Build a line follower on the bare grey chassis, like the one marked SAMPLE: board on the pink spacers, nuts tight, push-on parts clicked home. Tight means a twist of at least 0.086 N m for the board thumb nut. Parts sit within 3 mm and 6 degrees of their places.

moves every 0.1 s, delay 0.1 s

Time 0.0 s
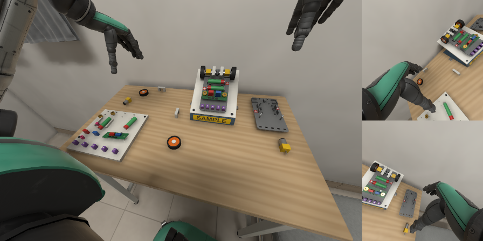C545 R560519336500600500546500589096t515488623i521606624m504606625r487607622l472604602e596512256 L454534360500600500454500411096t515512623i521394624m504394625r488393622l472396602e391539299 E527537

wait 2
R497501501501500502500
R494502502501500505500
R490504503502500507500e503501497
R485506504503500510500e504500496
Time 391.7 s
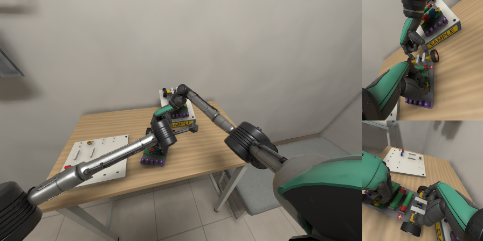C539 R479607373496594467401500512037t516511625i515582625m506543575r490540566l479539559e550568319 L485607342501600501534500406006t515468624i516438625m506457574r490460566l479461559e423566270 E476534

L499501500500553500500m500500497r500500497l501499497
L499500500500555500500m500500497r500500497
L499500501500553499500m500500497r500500497l500500498e479486492
Rt496502499 L499500501500550499500t500491497i502512496l500500498e488483499
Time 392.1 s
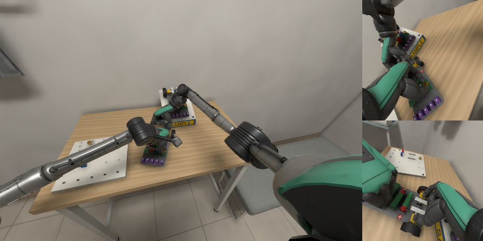C539 R479607373496594467401500512037t516511625i515582625m506543575r490540566l479539559e550568319 L485607342500600500471500404003t516466623i516439625m506456570r490460562l479460556e411562266 E476534

L499500501501535499500t500496499i501505499m500501500r500499500l500500499
L499500501501516499500t500501500i500499500m500500502r500500502l500500501
Ri500500501 L500500500500491499500
L500501500499468499500t500502500i500498500e502508498
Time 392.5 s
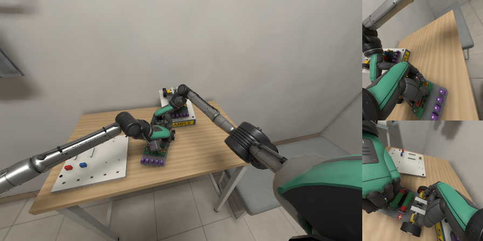C539 R479607373495594467401499512037t516511624i515582625m506543575r490540566l479539559e550568319 L485607342500600501429501429005t516467624i516438625m506457570r490460562l479460555e408558266 E476534

L500501500499454500500
Ri500501500 L500500501499448500500t500501500
Rt496502501 L500500502500445500500t499500501m500500504r500500504l500501504
L501500502500443500500t499496500i500505499m500500503r500500503l500501503
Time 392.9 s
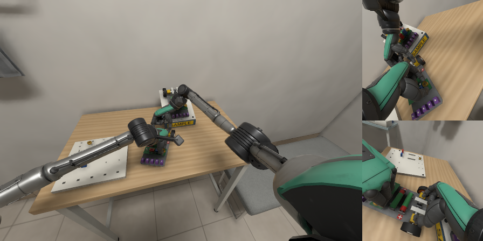C539 R479607373495594467401499512037t516511624i515582626m506543575r490540566l479539559e551568319 L485607342501600500488500401008t516469624i516436625m506456571r490460563l478460556e411562266 E476534

L501499501500453501500t500491498i501510497m500500499r500499499l501500500e535506515
Rt496503500 L501499501500475502500t501487496i502514496r500500497
L500500501500503502500m500500497r500500497l501499497
Rt496502500 L500501501500531500500t502488496i502513496m500500497r500500497l501500498
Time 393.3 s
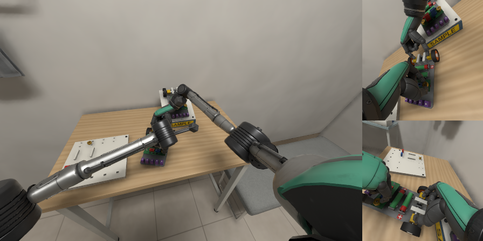C539 R479607373496594467401500512037t516512624i515583626m506543575r490540566l479539559e550568319 L485607342501600501539500408004t515466624i516439625m506456571r490460563l479461557e423565271 E476534

L499501501500549500500m500500497l500500498e465491486
L499500501500555500500m500500497r500500497l500500498
L499500501500554499500m500500497r500500497l500500498
L500501501500550499500e483485495
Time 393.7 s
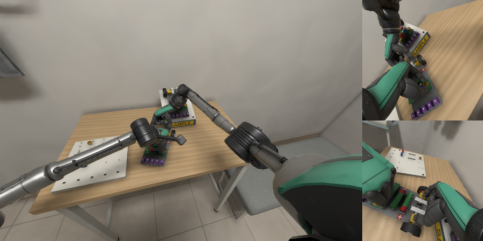C539 R479607373496594467401500512037t516511624i515582626m506543575r490540566l479539559e551568320 L485607342500600500472500404003t515466623i516439625m506456568r490460560l479460554e412562267 E476534

L500500501501544499500t501492498i501510497m500500498l500500499
L499500501501528499500t500497499i500503499m500500501r500500501
L500500501500509499500t500501500i500499500l500500501
L500501501499484499500t500501500i500499500
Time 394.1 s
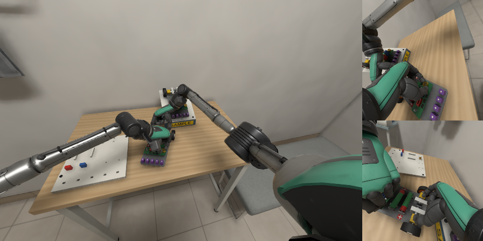C539 R479607373496594467401500512037t516511624i515583626m506543575r490540566l479539559e550568319 L485607342500600501429501430005t515467624i515438625m507456566r491460559l479460553e408557266 E476534

L500501501499465499500t500502500i500498500
L500500501499453500500
L501500501500447500500i499500500m500500503r500500502l500500502
L501500502500444501500i500501500m500500507r500500506l500501506
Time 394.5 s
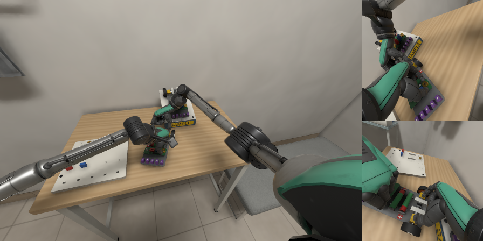C539 R479607373496594467401500512037t516511624i515583626m506543575r490540566l479539559e550568320 L485607342501600500472500404008t515469624i515436625m507456567r491460560l479460554e409559266 E476534

L501500502500443501500t501496500i501505499m500500506l500500504
Ri499500499 L500499501501457501500t501491498i501509497m500500501r499499501l501500501
Lt500500501i500502500m500500501r499500502l500500501
L499500501500510501500t500499500i500501500r500500501
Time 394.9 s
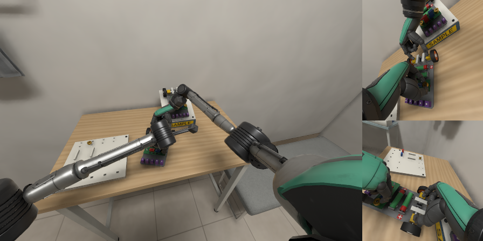C539 R479607373496594467401500512036t516512624i515583625m506543575r490540566l479539559e550568319 L485607342501600501538501408004t515466624i516439625m507456572r490459564l479461558e421564271 E476534

L499501501499535501500t501494498i501506498m500500499r500500499l500500499e474492491
Rt496501500i501500501 L499501501499550500500t502488496i502512496m500500497r500500497
L499501501500555500500t501488496i502512496l501499497
L499500501501554499500m500500497r500500497l501499497
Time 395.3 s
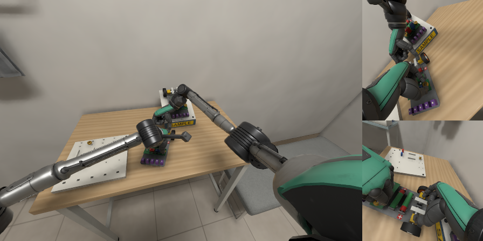C539 R479607373496594467401500512037t516511624i515582625m506543575r490540566l479539559e550568320 L485607342500600500488500401003t516466624i516439625m507456571r490460563l478461557e414562268 E476534

L500501501500550499500m500500497r500500497e484483496
L500500501500542499500t500493498i501508498m500500498r500500499
L499500502501525499500t500499500i500502500m500500501r500500501l500500501
Lt500501500i500499500m500500502r500500502
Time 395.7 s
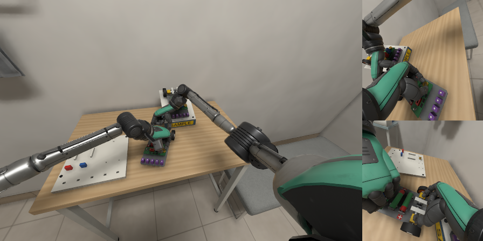C539 R479607373496594467401500512037t516511624i515582626m506543575r490540566l479539559e550568319 L485607342500600501430500429003t515465623i516439625m507456568r490460561l479460555e408556266 E476534

L500501501500502499500t500501500i500498500
Lt500501500
hold
hold
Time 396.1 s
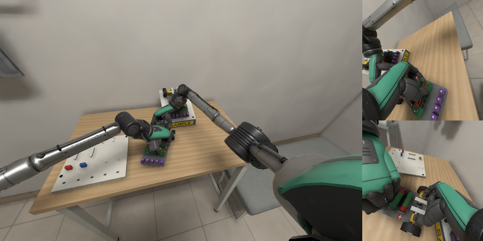C539 R479607373496594467401500512037t516511624i515582626m506543575r490540566l479539559e550568319 L485607342501600501427501431006t516467624i516437625m507456570r490460563l479460556e408556266 E476534

L500501500499480500500e502513496
L500501500499459500500
Ri499500500 L500500501499448500500i500501500
L500500502500445501500i499498500m499500504r500500503l500501503
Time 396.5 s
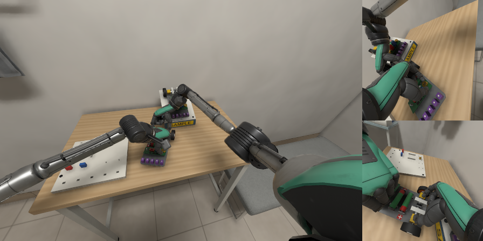C539 R479607373496594467401500512037t516511624i515582626m506543575r490540566l479539559e550568319 L485607342501600500457500410007t516468624i516436625m507456570r490460563l479460556e408560265 E476534

L500500502500443501500t500499500i500501500
L501499501501444501500t500493498i501507498m500500501r500500501l500500501
L501499501501461501500t501488497i502512497m500500497r500500497l501500497
Ri500500499 L501500501500485501500t501488496i502512496l501499497
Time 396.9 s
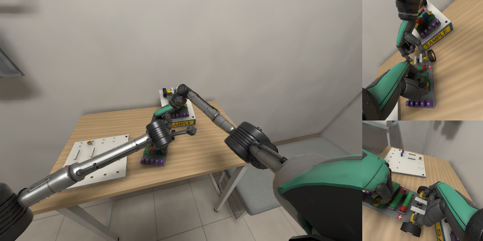C539 R479607373496594467401500512037t516511624i515582626m506543575r490540566l479539559e550568319 L485607342501600501533500406004t515466623i516437625m506456573r490460565l478461558e420565269 E476534

L500500502500515501500t502489497m500500497r500500497
L499501501500539500500m500500497r500500497l501499498
Rt496502499 L499501501500552500500t502489497m500500497l500500498e464490485
Ri500500501 L499501501500555500500m500500497r500500497l500500498
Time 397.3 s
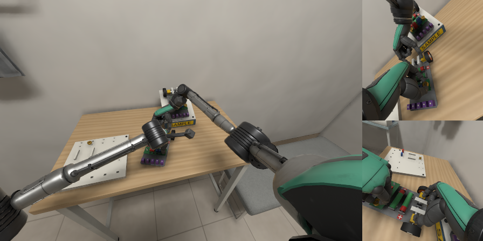C539 R479607373496594467401500512037t516511624i515582625m506543575r490540566l479539559e550568320 L485607342500600500504500400003t516465624i516439624m506456569r490460561l479460555e418565268 E476534

L500501501500553499500
Rt496502500 L500501501500550499500i501511497m500500497r500499497l500499498e486484498
L500500501500539498500t500495498i500506498m500500499r500500499l500500499
Ri500501500 L500500501500520498500t501500500i501500500m500500501r500500501l500500501
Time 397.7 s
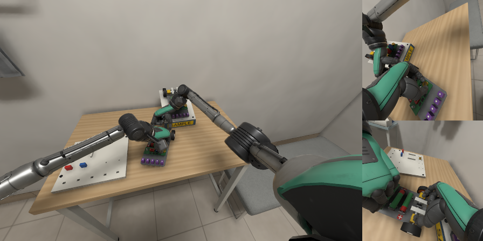C539 R479607373495594467401499512037t516511624i515582625m506543575r490540566l479539559e551568319 L485607342499600500441500419003t515465624i516438624m506456566r490460558l479460553e409559265 E476534

Rt495503500 L500501501500496499500t501501500i501499500
L500501501500472500500t500501500i500499500e501507497
L500501501500456500500i500499500
L500500501500448500500
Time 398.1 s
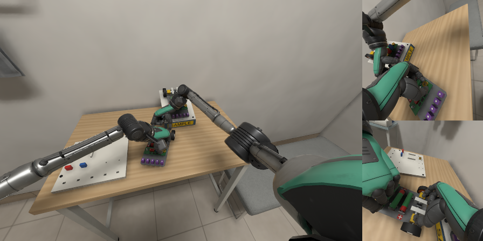C539 R479607373495594467401499512037t516511624i515582625m506543575r490540566l479539559e550568319 L485608342500600500448500415006t515467624i516436625m506456567r490460559l478460554e408559265 E476534

Rt496503501 L500500502500444500500t500499500i499501500m500500507r500500507l501501506
L500500502500443501500t500493498i500506498m500500505r500500505l501501504e535510516
L500499502501449501500t501488497i501511497m500500501r499499500l501500500
L500499501501470501500t501488496i501511497m500500497r500500497
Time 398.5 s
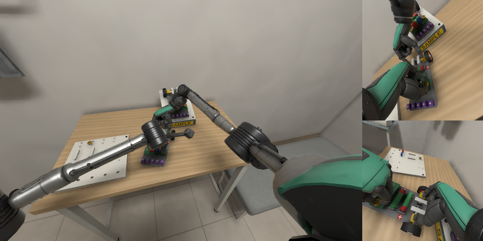C539 R479607373496594467401500512037t516512625i515583625m506543575r490540566l479539559e550568319 L485607342501600500523500403004t515466623i516437624m507456572r490460564l479461558e417565268 E476534

L500499502500496501500m500500497r500500497
L499500502500525501500t502489497m500500497r500500497l500500498
L499501502500545500500i502510497m500500497l500500498e466490488
Rt496502500 L499501501500554500500t502488496m500500497r500499497l500500498
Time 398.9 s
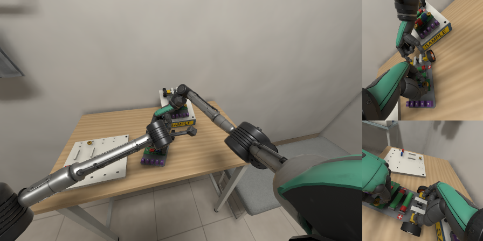C539 R479607373496594467401500512036t516512625i515583625m506543575r490540566l479539559e550568320 L485607342500600500516500401003t515465623i515438624m507456568r490460560l479460554e420565269 E476534

L499501501500555500500i502510497m500500497l500499498
L500501501500551499500e481486493
Ri500499500 L500500502500546498500t500491497i501510497m500500498r500499499
L500500502501532498500t500496499i500504499m500499500r500500499e496490501
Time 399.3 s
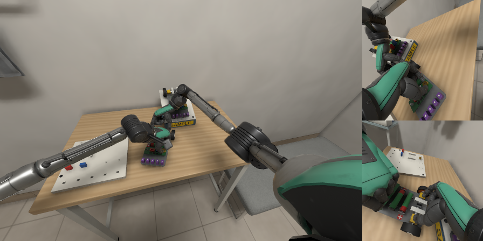C539 R479607373496594467401500512037t516511625i515583625m506543575r490540566l479539559e550568320 L485607342499600500444500417002t516464623i516438625m507456564r490459558l479459552e409559265 E476534

Rt496502499 Lt500501500i500499500m500500501r500500501l500501501
L500501501500489500500t500501500e500505498
L500501501499467500500t500501500i500498500
L500501501499454500500i500499500
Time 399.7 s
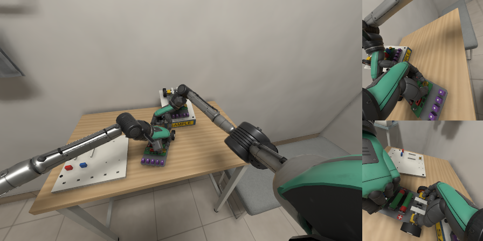C539 R479607373496594467401500512037t516511624i515582625m506543575r490540566l479539559e550568319 L485607342500600500438501422005t515466624i516436625m507456565r490459558l478460553e408558265 E476534

Ri500500501 L500500501500448500500
Ri500500501 L500500501500444500500t500498500i500502500m499500509r500501507l501501506
Ri500500499 L501499502501443501500t501492498i501508498m499500506r500501505l501501504
Ri500500499 L501499502501453501500t501487496i501513496m500500501r499500501l500499501e536506516
